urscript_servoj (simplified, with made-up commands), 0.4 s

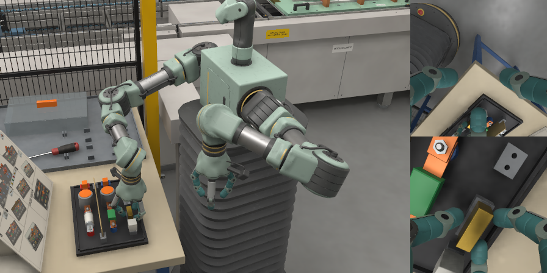R joints 77 -1 -95 87 -140 111 63, 439 73 903, 2 -11 -99, -98 18 -4, 33, tips 0 -25 146, 21 12 146, -20 12 146. L joints 138 78 -112 131 -112 129 67, 303 372 1157, 0 -1 -100, 51 86 -1, 48, tips 0 32 146, 28 -16 146, -28 -16 147. Torso joints 429. Base. Camera 777 1275 2027, -37 -75 -56, -90 43 3
right: servoj([1.3501, -0.0196, -1.6540, 1.5098, -2.4373, 1.9349, 1.1016])
right: rq_move(196)
right: set_thumb([0.000, -0.025, 0.146])
right: set_index([0.021, 0.012, 0.146])
right: set_middle([-0.020, 0.012, 0.146])
left: servoj([2.4091, 1.3670, -1.9545, 2.2842, -1.9633, 2.2475, 1.1664])
left: rq_move(169)
left: set_thumb([0.000, 0.032, 0.146])
left: set_index([0.028, -0.016, 0.146])
left: set_middle([-0.028, -0.016, 0.147])
set_torso([0.429])
set_base([0.000, 0.000, 0.0000])

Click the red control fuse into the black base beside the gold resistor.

right: servoj([1.3959, 0.1258, -1.6030, 1.7673, -2.4410, 2.0314, 1.2960])
right: set_index([0.020, 0.012, 0.146])
right: set_middle([-0.021, 0.011, 0.146])
left: servoj([2.4088, 1.3651, -1.9532, 2.2858, -1.9613, 2.2462, 1.1703])
set_base([0.000, 0.000, 0.0002])
